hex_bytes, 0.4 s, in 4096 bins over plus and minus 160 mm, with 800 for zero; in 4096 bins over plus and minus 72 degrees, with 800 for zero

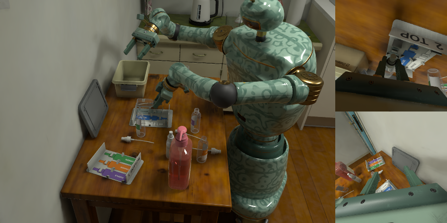R -139 572 1157, -53 49 -70, -80 0 61, 68. L -43 804 1121, -48 86 16, -7 14 -99, 25. Base. Camera 1618, 1 60 80, 100 -1 0

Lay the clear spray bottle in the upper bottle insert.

80080080080080080061289082B905800800800D1E800800800
